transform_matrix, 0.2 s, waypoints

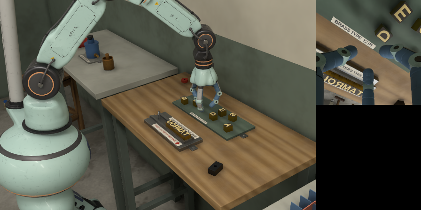R 451 -228 79, -2 0 -100, 11 -99 0, 38, tips 0 -27 146, 24 13 146, -24 13 147. Base. Camera -289 -1203 756, 43 76 -48, 85 -53 -8
matrix: 0.994 0.106 -0.015 0.451 0.106 -0.994 -0.001 -0.228 -0.015 0.000 -1.000 0.079; gripper: 0.038; thumb: 0.000 -0.027 0.146; index: 0.024 0.013 0.146; middle: -0.024 0.013 0.147
base: 0.000 0.000 0.000

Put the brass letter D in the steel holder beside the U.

matrix: 0.990 0.137 -0.010 0.482 0.137 -0.991 0.004 -0.239 -0.009 -0.005 -1.000 0.072; thumb: 0.000 -0.026 0.146; index: 0.023 0.014 0.147
